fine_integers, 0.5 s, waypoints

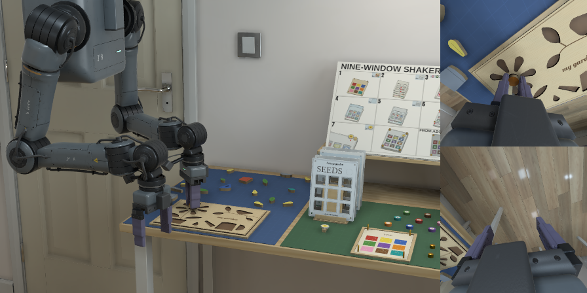R 300 -280 65, 0 0 -100, -34 -94 0, 94. L 306 65 29, -1 0 -100, 61 -80 -1, 22. Base. Camera 835 -1777 720, -23 94 -26, 97 23 0
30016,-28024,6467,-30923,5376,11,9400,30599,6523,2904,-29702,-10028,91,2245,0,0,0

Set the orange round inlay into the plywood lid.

30015,-28033,6469,-30924,5374,12,9400,30572,6533,2113,-29698,-10027,64,0,0,-3,0
